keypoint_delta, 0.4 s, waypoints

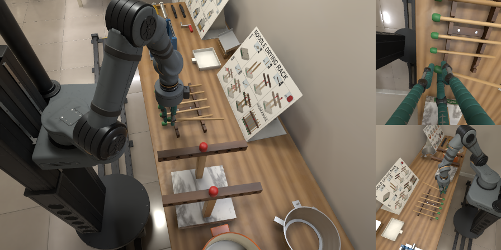R -45 809 596, -1 100 0, 46 0 89, 23. Base. Camera 900, 3 82 58, 100 -3 0

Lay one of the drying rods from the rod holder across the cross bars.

R536436537503500527497501474 B500500500
